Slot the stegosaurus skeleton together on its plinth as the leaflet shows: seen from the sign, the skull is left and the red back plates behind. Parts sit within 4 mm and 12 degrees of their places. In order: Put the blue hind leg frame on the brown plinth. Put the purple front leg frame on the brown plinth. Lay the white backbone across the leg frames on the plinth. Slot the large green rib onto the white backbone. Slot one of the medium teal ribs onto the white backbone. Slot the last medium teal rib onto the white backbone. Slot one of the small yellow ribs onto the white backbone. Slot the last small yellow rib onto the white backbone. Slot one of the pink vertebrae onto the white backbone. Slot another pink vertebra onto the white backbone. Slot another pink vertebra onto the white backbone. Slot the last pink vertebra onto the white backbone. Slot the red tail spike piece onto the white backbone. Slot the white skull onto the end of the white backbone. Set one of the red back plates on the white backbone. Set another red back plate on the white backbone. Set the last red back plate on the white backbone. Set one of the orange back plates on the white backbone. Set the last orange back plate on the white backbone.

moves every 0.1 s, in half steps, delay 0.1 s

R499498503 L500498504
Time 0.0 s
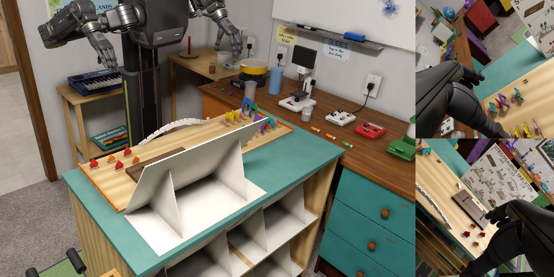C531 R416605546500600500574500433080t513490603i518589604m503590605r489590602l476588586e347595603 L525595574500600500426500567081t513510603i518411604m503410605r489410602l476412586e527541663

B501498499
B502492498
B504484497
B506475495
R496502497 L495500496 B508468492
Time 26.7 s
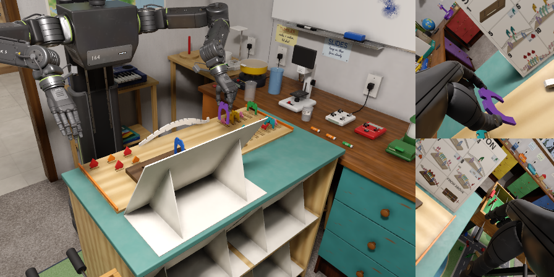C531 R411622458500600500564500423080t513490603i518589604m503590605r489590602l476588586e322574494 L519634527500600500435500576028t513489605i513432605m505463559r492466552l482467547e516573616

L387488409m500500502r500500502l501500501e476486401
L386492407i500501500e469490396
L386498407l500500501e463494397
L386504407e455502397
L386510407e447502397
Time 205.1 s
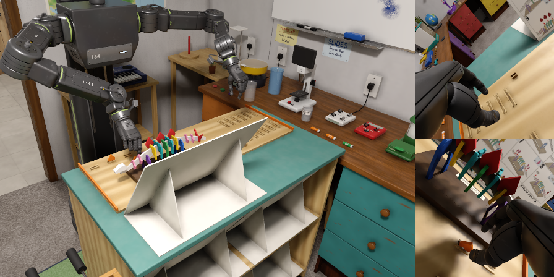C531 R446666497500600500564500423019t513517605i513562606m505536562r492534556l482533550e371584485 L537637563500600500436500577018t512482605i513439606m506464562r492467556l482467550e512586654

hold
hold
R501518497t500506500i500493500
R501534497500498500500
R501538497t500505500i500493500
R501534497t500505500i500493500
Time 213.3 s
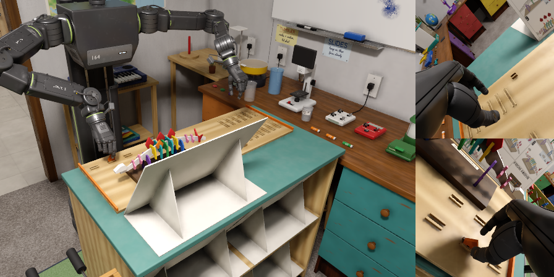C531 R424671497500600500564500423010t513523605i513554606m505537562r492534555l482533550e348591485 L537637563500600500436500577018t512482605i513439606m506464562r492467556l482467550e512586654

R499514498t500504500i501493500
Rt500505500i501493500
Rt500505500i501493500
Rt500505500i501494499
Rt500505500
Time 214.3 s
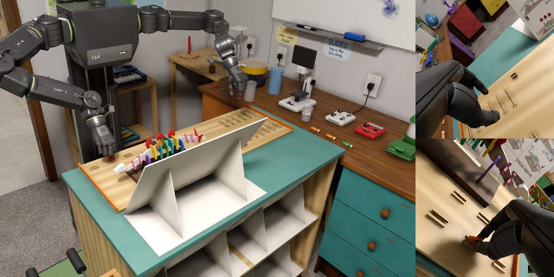C531 R424672498500600500564500423000t513530604i514544606m505537560r492534553l482533548e348592485 L537638563500600500436500577018t512482605i513439606m505464562r492467556l482467550e512586654

R503486496m500500497r500500498l500500498
R512464496
R525440496
R546418493502502499500m500500499r500501498l500501499
R568406491e554444491
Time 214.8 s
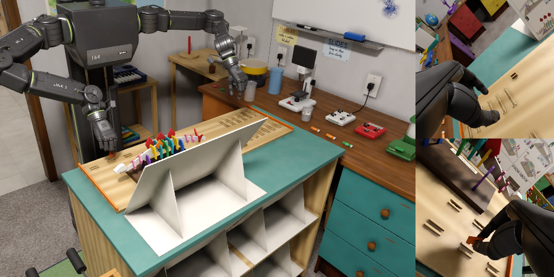C531 R427664497500600500564500423000t513530604i514543605m505537556r492534551l482533546e349588485 L537637563500600500436500577018t512482605i513439606m505464562r492467556l482467550e512586654

R584402491500504500500e577432495
R594402488e589430500
R601406489500504500500e591436505
R605412489500504500500
R610418488500504500500
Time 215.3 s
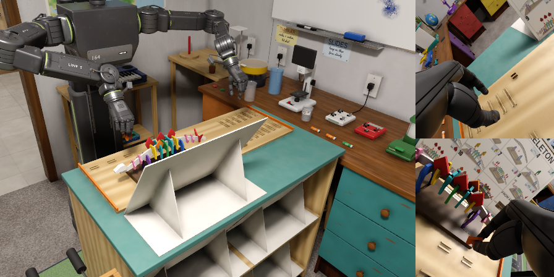C531 R444646495500600500562500422000t513530604i514543605m505537556r492535550l482534545e361577484 L537638563500600500436500577018t512482605i513439606m506464562r492467556l482467550e512586654

R613426486500504500500
R620438487502506499500
R620458487e608484532
R610494488501504497500e605500534
R590528490499504498500
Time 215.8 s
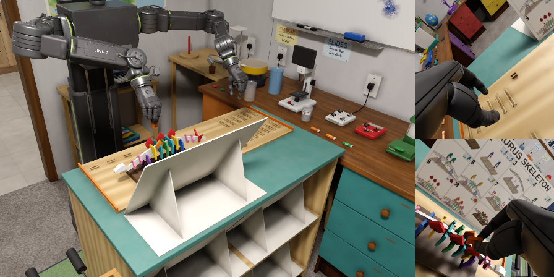C531 R467633493500600501559501420000t513530604i514543605m505537556r492535550l482534545e380571488 L537638563500600500436500577018t512482605i513439606m505464562r492467556l482467550e512586654

R561554492
R535562493
R513550495
hold
hold
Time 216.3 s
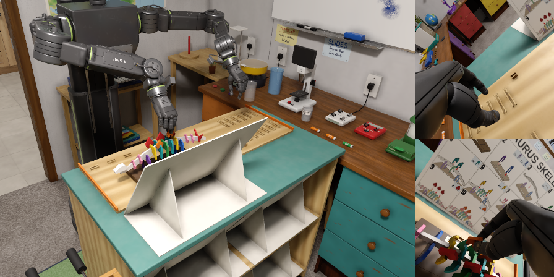C531 R477642492500600500558500419000t513530604i514543605m505537556r492535550l482534545e392576491 L537637563500600500436500577018t512482605i513439606m505464562r492467556l482467550e512586655

hold
R501504497
hold
R501506497
R500508496496502500500
R500512496493502499500
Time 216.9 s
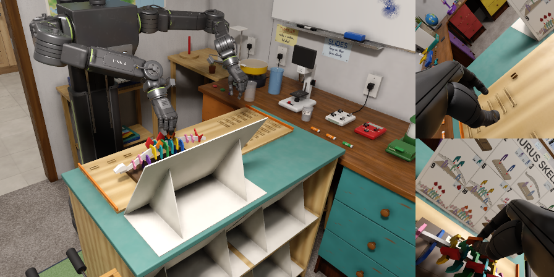C531 R478643492500600499558499419000t513530604i514543605m505537556r492535550l482534545e392577492 L537637563500600500436500577018t512482605i513439606m505464562r492467556l482467550e512586655

R498514496
R499514498
R499514498
R501512497
R500512496
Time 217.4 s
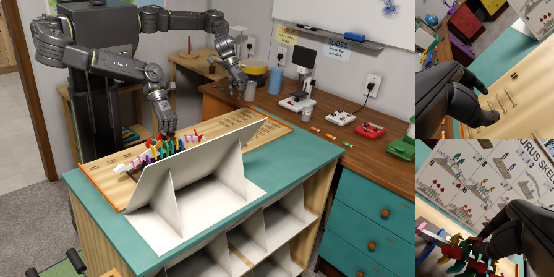C531 R477645492501600497558497418000t513530604i514543605m505537556r492535550l482534545e393578492 L537637563500600500436500577018t512482605i513439606m505464562r492467556l482467550e512586655

R500510496
R498510496
R498510496
R499512498
hold
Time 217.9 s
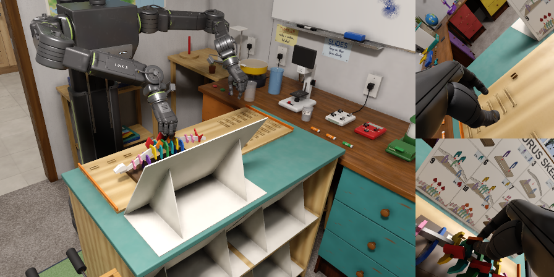C531 R477647492501600497558497418000t513530604i514543605m505537556r492535550l482534545e393579492 L537637563500600500436500577018t512482605i513439606m505464562r492467556l482467550e512586655

R501508497
hold
hold
hold
Rt501504499i501497499
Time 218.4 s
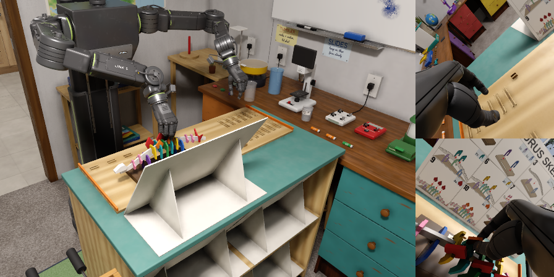C531 R478647492501600497558497418000t513530604i514543605m505537556r492535550l482534545e393579492 L537637563500600500436500577018t512482605i513439606m506464562r492467556l482467550e512586655

R498502496t500499500i500499500
Ri500501500
Rt500498500i500501500
R501500497t500498500i500502500
R499496498t500497500i499504500
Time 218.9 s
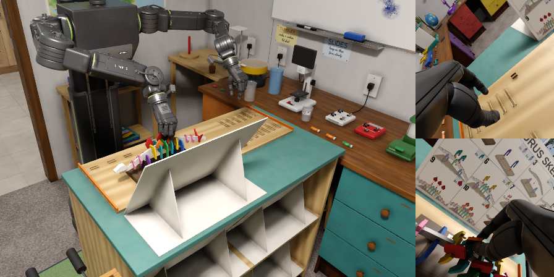C531 R477647491501600497558497418000t512528605i514543605m505537556r492535550l482534545e393579492 L537638563500600500436500577018t512482605i513439606m505464562r492467556l482467550e512586655

R496478497t500492500i498517500m500500502r500500502l500500501
R488456495t500487500i498522499m500500504r500499504l500500502e493466499
R463440490503498501500t500486500i499519499m500500505l500500503
R433434486t500492500i500510499m500500502
R403442480503496501500t500498500m500500502r500500502
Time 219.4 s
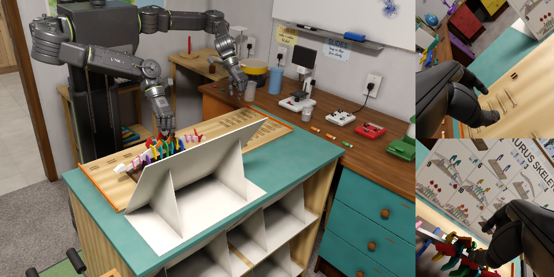C531 R474640491500600497558497418024t512513605i512564605m505537560r492534553l482534548e391575491 L537638563500600500436500577018t512482605i513439606m505464562r492467556l482467550e512586655

R383452477503494501500l500500501e389462471
R372466474m500500502e377472475
R368476474504494503500l500499501e370482482
R366488475504494503500e365492491
R365494473504494503500e361500500
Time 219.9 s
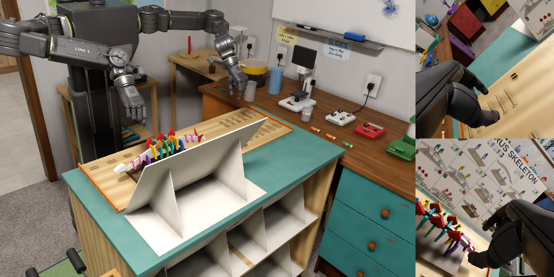C531 R451631487501600498561498421025t512513605i513566605m505537562r492534555l482533549e367569485 L537637563500600500436500577018t512482605i513439606m505464562r492467556l482467550e512586655

R366502475504494503500e357510509
R370510475504494503500e362518518
R391518479e386522521
R419526485e416520518
R451522490503498501500
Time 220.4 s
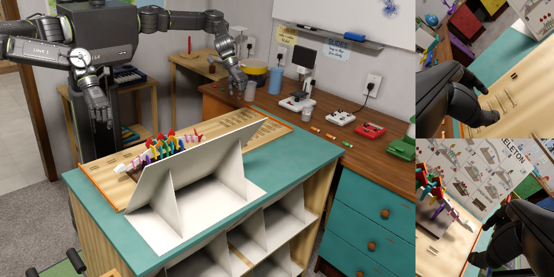C531 R425632483500600500564499423025t512513605i513566605m505537563r492534555l482533550e338571488 L537637563500600500436500577018t512482605i513439606m505464562r492467556l482467550e512586655

hold
hold
hold
hold
hold
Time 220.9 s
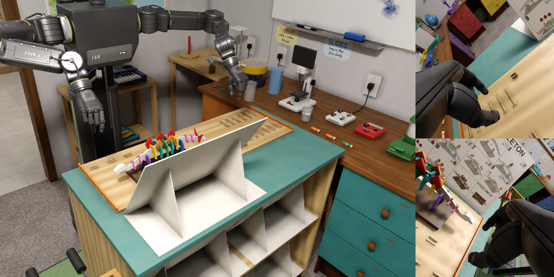C531 R421634483500600500564500423025t512513605i513566605m505537563r492534555l482533550e331574490 L537638563500600500436500577018t512482605i513439606m505464562r492467556l482467550e512586654

hold
hold
hold
hold
hold
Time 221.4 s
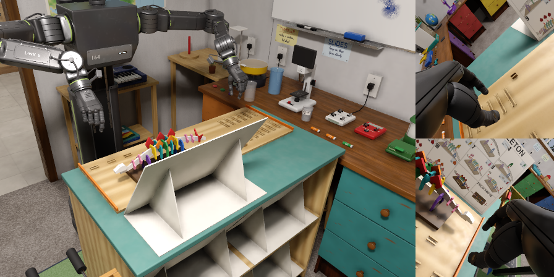C531 R421634483500600500564500423025t512513605i513566605m505537563r492534555l482533550e331573490 L537637563500600500436500577018t512482605i513439606m505464562r492467556l482467550e512586654

done
